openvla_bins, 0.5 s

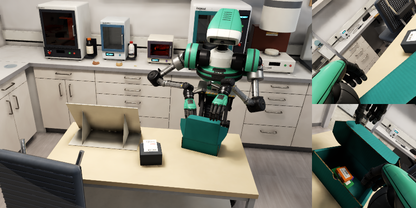R 236 103 1726, 6 97 24, -1 24 -97, 49, tips 15 14 124, 21 78 125, 5 79 125, -13 79 122, -28 81 109. L 326 74 1543, -15 96 24, 46 -15 87, 54, tips 15 -11 125, 21 -79 125, 4 -79 125, -12 -79 121, -28 -81 109. Base. Camera 1818, 3 -89 -45

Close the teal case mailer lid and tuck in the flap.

75 88 92 122 96 71 131 128 128 128 128 128 128 128 128 128 128 128 128 128 128 128 143 132 111 143 166 178 130 128 127 128 128 128 128 128 128 128 128 128 128 128 128 128 128 128 128
